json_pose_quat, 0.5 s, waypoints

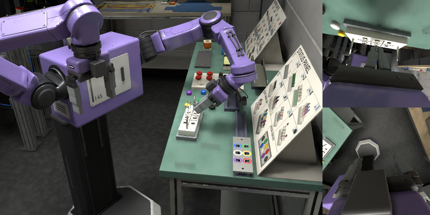R 390 -251 281, 0 0 -100, 0 -100 0, 94. L 409 165 81, -62 -34 -71, 47 -88 0, 10. Camera 1029 -677 672, -60 63 -49, 74 67 -4
{"right": {"position": [0.390, -0.251, 0.281], "rotation": [0.000, -1.000, -0.001, -0.001], "gripper": 0.094}, "left": {"position": [0.409, 0.165, 0.081], "rotation": [0.094, 0.896, 0.226, -0.370], "gripper": 0.010}}

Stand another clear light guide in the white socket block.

{"right": {"rotation": [0.000, -1.000, -0.002, 0.000]}, "left": {"position": [0.410, 0.165, 0.070], "rotation": [0.094, 0.894, 0.227, -0.374], "gripper": 0.000}}
